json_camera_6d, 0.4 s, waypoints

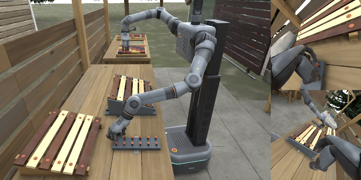R -71 -359 1561, 1 89 46, 1 46 -89, 43, tips 17 17 124, 26 77 125, 6 76 125, -15 77 121. L -98 262 969, 1 88 47, 80 -29 53, 10, tips 17 -27 108, 26 -65 109, 6 -43 75, -13 -40 67. Base. Camera 702, -1 -88 -47
{"right": {"position": [-0.071, -0.359, 1.561], "rotation": [1.000, -0.012, 0.007, 0.012, 0.461, -0.887], "gripper": 0.043, "thumb": [0.017, 0.017, 0.124], "index": [0.026, 0.077, 0.125], "middle": [0.006, 0.076, 0.125], "ring": [-0.015, 0.077, 0.121]}, "left": {"position": [-0.098, 0.262, 0.969], "rotation": [-0.602, -0.369, 0.709, 0.799, -0.293, 0.526], "gripper": 0.010, "thumb": [0.017, -0.027, 0.108], "index": [0.026, -0.065, 0.109], "middle": [0.006, -0.043, 0.075], "ring": [-0.013, -0.040, 0.067]}, "base": [0.000, 0.000, 0.000]}

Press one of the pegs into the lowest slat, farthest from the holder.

{"right": {"position": [-0.071, -0.359, 1.561], "rotation": [1.000, -0.011, 0.007, 0.012, 0.461, -0.887], "gripper": 0.043, "thumb": [0.017, 0.017, 0.124], "index": [0.026, 0.077, 0.125], "middle": [0.006, 0.076, 0.124], "ring": [-0.015, 0.076, 0.121]}, "left": {"position": [-0.098, 0.262, 0.969], "rotation": [-0.603, -0.369, 0.707, 0.798, -0.290, 0.529], "gripper": 0.003, "thumb": [0.017, -0.032, 0.108], "index": [0.025, -0.060, 0.109], "middle": [0.006, -0.043, 0.075], "ring": [-0.013, -0.040, 0.067]}, "base": [0.000, 0.000, 0.000]}
